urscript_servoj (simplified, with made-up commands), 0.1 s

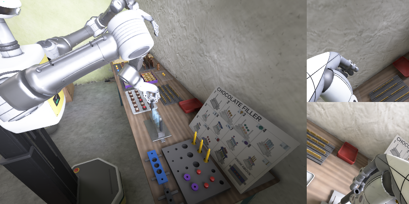R joints 110 32 -111 106 -118 62 -64, 580 -11 166, 3 1 -100, 99 -12 3, 6, tips 17 38 134, 26 60 136, 7 61 135, -11 47 60. L joints 79 65 -42 113 73 -97 60, 656 251 472, 0 0 -100, -100 0 0, 104, tips 9 10 133, 25 -112 135, 6 -113 135, -11 -113 131. Torso joints 745. Base. Camera 371 -698 697, 24 76 -60, 94 -33 -4
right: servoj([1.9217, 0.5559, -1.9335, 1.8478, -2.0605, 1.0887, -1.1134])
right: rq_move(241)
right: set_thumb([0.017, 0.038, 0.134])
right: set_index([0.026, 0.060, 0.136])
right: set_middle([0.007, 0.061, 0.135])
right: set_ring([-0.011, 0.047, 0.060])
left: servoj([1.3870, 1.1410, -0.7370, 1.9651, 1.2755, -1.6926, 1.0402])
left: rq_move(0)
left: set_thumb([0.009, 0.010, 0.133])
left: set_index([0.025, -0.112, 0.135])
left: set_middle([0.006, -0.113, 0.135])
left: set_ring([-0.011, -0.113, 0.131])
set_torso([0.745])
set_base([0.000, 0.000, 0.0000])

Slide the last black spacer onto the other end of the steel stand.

right: servoj([1.8868, 0.5179, -1.9607, 1.8334, -2.1131, 1.0791, -1.0617])
right: rq_move(255)
right: set_thumb([0.014, 0.051, 0.130])
right: set_index([0.024, 0.051, 0.132])
right: set_middle([0.006, 0.055, 0.132])
right: set_ring([-0.011, 0.046, 0.060])
left: servoj([1.3906, 1.1412, -0.7356, 1.9629, 1.2786, -1.6950, 1.0389])
set_torso([0.743])
set_base([0.000, 0.000, 0.0002])
